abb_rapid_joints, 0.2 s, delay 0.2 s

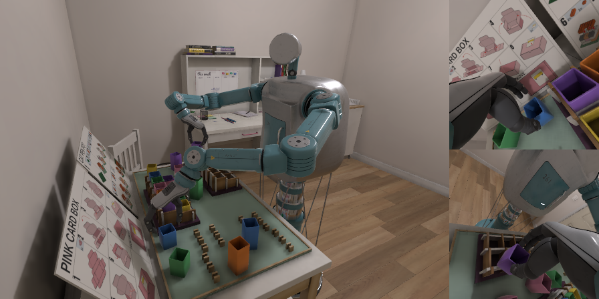R joints 81 28 -66 75 108 -107 -96, 464 -147 170, 1 0 -100, -85 53 -1, 40, tips 15 18 124, 24 73 125, 7 73 125. L joints 77 44 -78 76 46 -61 57, 647 327 90, 0 0 -100, -96 -28 0, 63, tips 15 -8 125, 24 -86 126, 7 -86 125. Torso joints 297. Base. Camera 651 943 564, -27 -89 -37, -96 28 2
T_ROB_R: MoveAbsJ [80.6,27.5,-66.5,75.3,108.1,-107.3,-96.1], vmax, fine, tool0;
T_ROB_R: g_MoveTo 39.6;
T_ROB_R: Set_thumb [15.2,18.3,124.3];
T_ROB_R: Set_index [23.8,72.8,125.3];
T_ROB_R: Set_middle [6.7,73.0,125.3];
T_ROB_L: MoveAbsJ [77.0,44.3,-77.6,76.2,45.9,-60.8,56.6], vmax, fine, tool0;
T_ROB_L: g_MoveTo 62.7;
T_ROB_L: Set_thumb [14.9,-8.0,124.5];
T_ROB_L: Set_index [24.2,-85.6,125.8];
T_ROB_L: Set_middle [6.8,-85.7,125.5];
Set_torso [297.2];
Set_base [0.0,0.0,0.0];

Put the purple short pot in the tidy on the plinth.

T_ROB_R: MoveAbsJ [90.3,29.7,-85.3,85.2,116.3,-108.1,-115.1], vmax, fine, tool0;
T_ROB_R: g_MoveTo 24.6;
T_ROB_R: Set_thumb [16.1,26.7,123.4];
T_ROB_R: Set_index [23.4,68.5,124.6];
T_ROB_R: Set_middle [6.6,68.7,124.3];
T_ROB_L: MoveAbsJ [76.9,44.4,-77.6,76.2,45.9,-60.7,56.6], vmax, fine, tool0;
T_ROB_L: g_MoveTo 63.3;
T_ROB_L: Set_index [24.2,-85.8,125.8];
T_ROB_L: Set_middle [6.8,-85.9,125.5];
Set_torso [298.1];
Set_base [0.0,-0.1,0.0];
